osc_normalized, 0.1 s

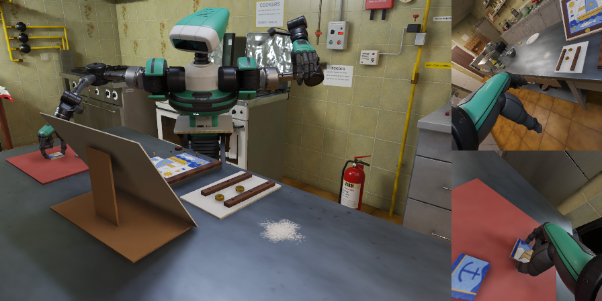R 380 -566 24, 2 0 -100, 71 -71 1, 31, tips 15 13 124, 15 75 125, 7 44 73, -10 40 65, -21 39 59. L 378 367 307, 16 0 -99, -99 0 -16, 96, tips 15 12 123, 21 -106 124, 4 -106 125, -13 -107 122, -28 -104 102. Base. Camera 1627 68 468, -94 2 -34, 3 100 -1

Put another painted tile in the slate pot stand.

[0.001, -0.001, 0.006, 0.000, 0.000, 0.000, 0.68, 0.000, 0.007, -0.003, 0.001, -0.007, 0.000, 0.000, 0.000, 0.000, 0.000, 0.000, -0.008, 0.002, 0.000, -0.008, 0.000, 0.000, 0.000, 0.000, 0.000, 0.000, -1.00, 0.000, 0.000, 0.000, 0.000, 0.000, 0.000, 0.000, 0.000, 0.000, 0.000, 0.000, 0.000, 0.000, 0.000, 0.000, 0.000, 0.000, 0.000]
